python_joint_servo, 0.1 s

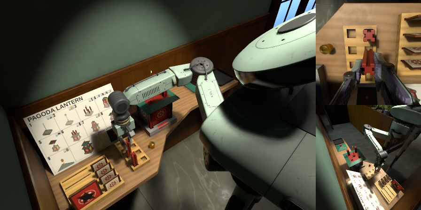R joints 45 105 -89 121 103 -83 83, 620 120 127, 0 0 -100, 13 99 0, 21. Torso joints 605. Base. Camera 56 422 889, 56 -50 -66, -69 -73 -4
arm.servo_j([0.780, 1.828, -1.551, 2.112, 1.802, -1.454, 1.452])
arm.gripper.move(0.021)
torso.move(0.605)
base.move(0.000, 0.000, 0.000)

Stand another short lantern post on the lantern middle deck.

arm.servo_j([0.814, 1.892, -1.457, 2.059, 1.909, -1.517, 1.384])
arm.gripper.move(0.010)
torso.move(0.603)
